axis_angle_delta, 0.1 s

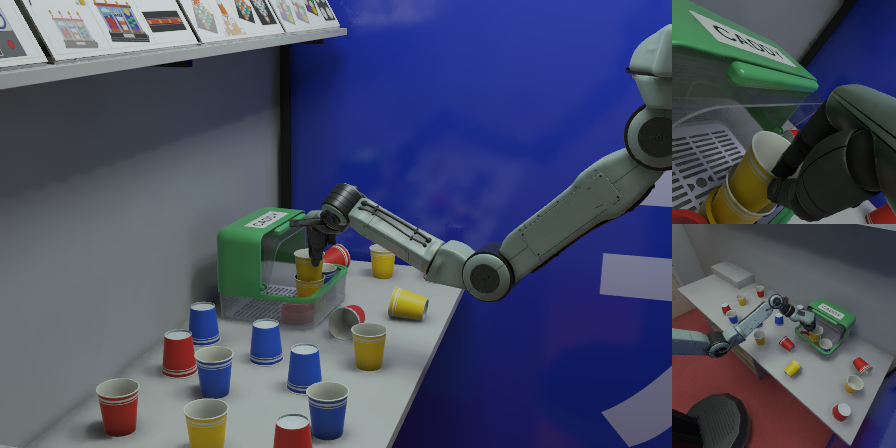R 839 -113 144, 25 -23 -94, 60 -72 34, 0, tips 19 48 148, 23 63 150, 8 53 76, -13 51 68. Base. Camera -158 1530 742, 48 -84 -26, -87 -50 1

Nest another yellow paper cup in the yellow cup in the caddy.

position: 0.0 0.0 -2.3; rotation: 0.42 -0.91 -0.01 0.1; thumb: 0.1 0.9 -0.3; index: 0.1 -0.9 -0.4; middle: 0.0 0.0 0.0; ring: 0.0 0.0 0.0
